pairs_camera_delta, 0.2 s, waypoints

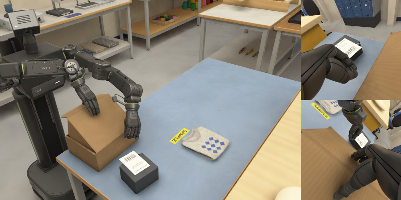R -275 34 1214, -5 80 60, 77 41 -48, 81, tips 13 -10 103, 17 88 105, 3 90 106, -11 90 102, -24 88 86. L -108 158 1174, -29 86 42, -33 -50 80, 0, tips 13 -34 103, 18 -45 104, 3 -46 105, -11 -47 102, -24 -67 92. Base. Camera 882, -4 -84 -55

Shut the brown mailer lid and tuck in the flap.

R: position x=+0 y=+1 z=+0 rotation rx=-0.1 ry=+0.0 rz=-0.1 thumb thumb_x=-1 thumb_y=+3 thumb_z=+1 index index_x=+0 index_y=+1 index_z=-1 middle middle_x=+0 middle_y=+0 middle_z=+0 ring ring_x=+0 ring_y=+0 ring_z=+0 little little_x=+0 little_y=+0 little_z=+0 | L: position x=-2 y=+7 z=+1 rotation rx=+0.1 ry=+0.0 rz=+0.0 grip=+2 thumb thumb_x=+0 thumb_y=+2 thumb_z=+2 index index_x=+0 index_y=-2 index_z=+0 middle middle_x=+0 middle_y=-2 middle_z=+0 ring ring_x=+0 ring_y=+0 ring_z=+0 little little_x=+0 little_y=+16 little_z=+0 | base forward=+0 left=+0 turn_left=+0.0
